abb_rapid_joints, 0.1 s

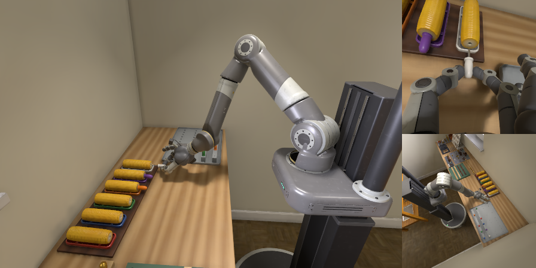R joints 51 46 27 127 8 -43 63, 629 -229 42, 75 -18 -63, -7 -98 19, 11, tips 0 -19 175, 30 96 176, 0 15 178, -30 106 171. Torso joints 810. Base. Camera 413 692 660, 4 -90 -43, -100 -4 1
MoveAbsJ [51.4,46.3,26.6,126.9,7.6,-43.1,63.1], vmax, fine, tool0;
g_MoveTo 11.3;
Set_thumb [0.0,-19.5,175.4];
Set_index [30.3,95.8,175.6];
Set_middle [0.0,15.1,177.7];
Set_ring [-30.3,106.1,171.5];
Set_torso [809.6];
Set_base [0.0,0.0,0.0];

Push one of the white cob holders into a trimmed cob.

MoveAbsJ [50.4,46.6,26.3,125.6,8.7,-42.5,62.8], vmax, fine, tool0;
g_MoveTo 0.0;
Set_thumb [0.0,-10.1,171.7];
Set_index [30.3,95.5,175.7];
Set_middle [0.0,1.1,171.8];
Set_ring [-30.3,105.8,171.7];
